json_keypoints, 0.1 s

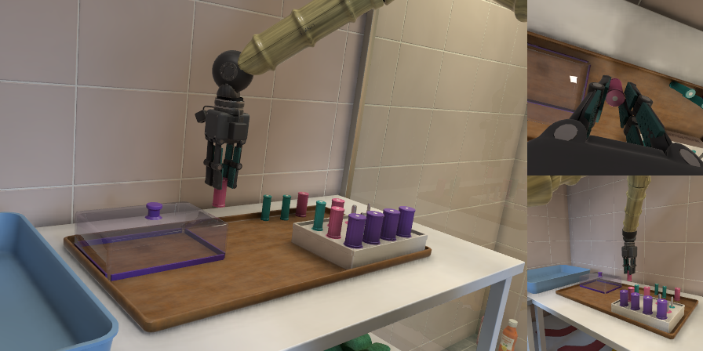R 872 -101 127, 2 0 -100, -12 -99 0, 26. Camera 96 612 372, 66 -72 -21, -72 -69 11
{"arm": {"points": [870.2, -101.3, 247.4, 874.9, -78.3, 127.5, 869.3, -123.9, 127.4]}}

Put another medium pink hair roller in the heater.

{"arm": {"points": [845.3, -132.2, 280.7, 848.9, -113.6, 160.8, 844.3, -150.4, 160.7]}}
